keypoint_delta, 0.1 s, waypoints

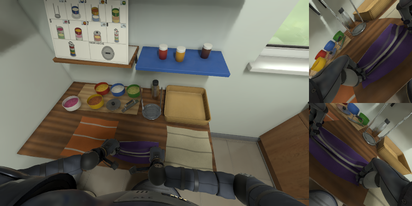R -3 730 173, 0 100 0, 0 0 100, 0, tips 14 42 124, 21 48 125, 3 46 125, -12 47 121, -28 48 109. L -220 731 214, 0 100 0, -32 0 -95, 0, tips 15 -37 125, 22 -50 126, 4 -49 125, -12 -47 122, -27 -49 109. Base. Head 8 52. Camera 751, 0 79 62, 100 0 0

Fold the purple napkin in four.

R500485502501500502501500502t503516494i499494497m501497498r500500500l500500500 L500485502499501497502500506t501481494i499510496m500504498r500500500l499499500 B500500499 E501500
